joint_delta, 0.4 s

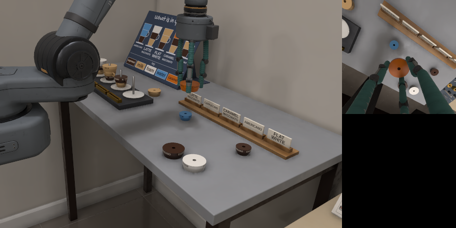R joints 22 -29 26 90 -21 74 91, 587 -4 141, 1 0 -100, 97 -24 1, 56. Torso joints 738. Base. Camera -19 -727 444, 55 74 -39, 81 -58 5

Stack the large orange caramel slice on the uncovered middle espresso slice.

R437435513477496512623491 B500500500
